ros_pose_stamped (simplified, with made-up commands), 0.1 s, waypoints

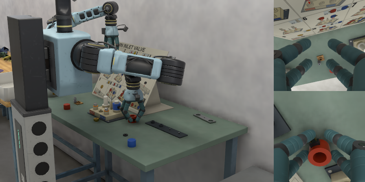R 312 -91 800, -1 0 -100, -96 29 1, 12, tips 19 -13 132, 19 15 131, -19 25 131, -19 -25 131. L 402 284 1033, 0 0 -100, -17 -99 0, 24, tips 19 20 131, 19 -20 131, -19 -19 131, -19 19 131. Base. Camera -462 -1439 1354, 49 83 -27, 86 -51 -1
right_pose: {position: {x: 0.3124, y: -0.0911, z: 0.7998}, orientation: {x: 0.597, y: -0.802, z: -0.001, w: 0.004}}
right_gripper: {position: 0.0116}
right_thumb: {thumb_x: 0.0187, thumb_y: -0.0130, thumb_z: 0.1317}
right_index: {index_x: 0.0186, index_y: 0.0148, index_z: 0.1314}
right_middle: {middle_x: -0.0186, middle_y: 0.0254, middle_z: 0.1309}
right_ring: {ring_x: -0.0186, ring_y: -0.0246, ring_z: 0.1315}
left_pose: {position: {x: 0.4015, y: 0.2837, z: 1.0332}, orientation: {x: 0.996, y: -0.086, z: 0.001, w: 0.001}}
left_gripper: {position: 0.0237}
left_thumb: {thumb_x: 0.0186, thumb_y: 0.0199, thumb_z: 0.1310}
left_index: {index_x: 0.0186, index_y: -0.0200, index_z: 0.1312}
left_middle: {middle_x: -0.0186, middle_y: -0.0195, middle_z: 0.1312}
left_ring: {ring_x: -0.0186, ring_y: 0.0192, ring_z: 0.1313}
base: {forward: 0.0000, left: 0.0000, turn_left: 0.000}

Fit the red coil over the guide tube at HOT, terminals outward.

right_pose: {position: {x: 0.3124, y: -0.0909, z: 0.7994}, orientation: {x: 0.601, y: -0.800, z: -0.001, w: 0.003}}
right_gripper: {position: 0.0006}
right_thumb: {thumb_x: 0.0187, thumb_y: -0.0060, thumb_z: 0.1307}
right_index: {index_x: 0.0186, index_y: 0.0088, index_z: 0.1304}
right_middle: {middle_x: -0.0186, middle_y: 0.0254, middle_z: 0.1319}
right_ring: {ring_x: -0.0186, ring_y: -0.0239, ring_z: 0.1313}
left_pose: {position: {x: 0.4018, y: 0.2835, z: 1.0331}, orientation: {x: 0.996, y: -0.086, z: -0.002, w: -0.002}}
left_gripper: {position: 0.0239}
left_thumb: {thumb_x: 0.0186, thumb_y: 0.0200, thumb_z: 0.1318}
left_middle: {middle_x: -0.0186, middle_y: -0.0185, middle_z: 0.1304}
left_ring: {ring_x: -0.0186, ring_y: 0.0188, ring_z: 0.1304}
base: {forward: -0.0004, left: 0.0001, turn_left: 0.000}
